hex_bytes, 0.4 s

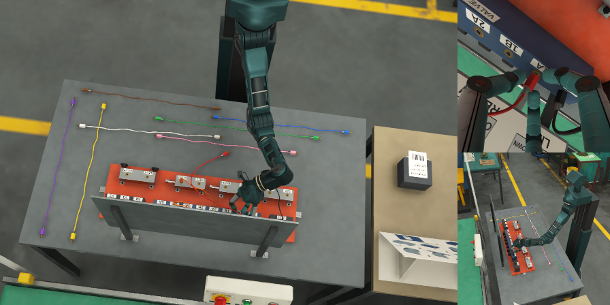R 159 1827 515, -26 85 -45, 97 22 -15, 26, tips 0 -21 153, 19 11 152, -18 11 152. Base. Camera 1927, 6 92 38, 100 -6 0

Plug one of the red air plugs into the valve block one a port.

7BD7DB809793A2182DC988008008007EB7F4803800800800800800800
